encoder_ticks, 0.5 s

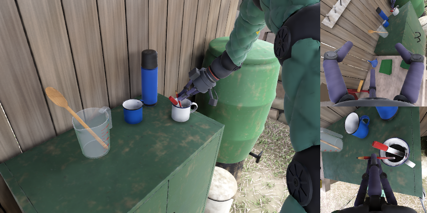R joints 96 32 10 80 64 51 -119, 128 -799 132, 65 -19 -73, -38 -92 -10, 8. L joints 8 22 22 92 60 78 23, 500 23 377, -10 -98 -16, -91 15 -37, 102. Torso joints 378. Camera 257 -32 595, -5 -83 -55, -100 4 2
3145,2408,2164,2957,2774,2628,694,8,2137,2303,2303,3089,2728,2939,2309,102,378

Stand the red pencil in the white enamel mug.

3145,2408,2165,2958,2774,2626,694,46,2137,2303,2303,3089,2728,2940,2309,102,378
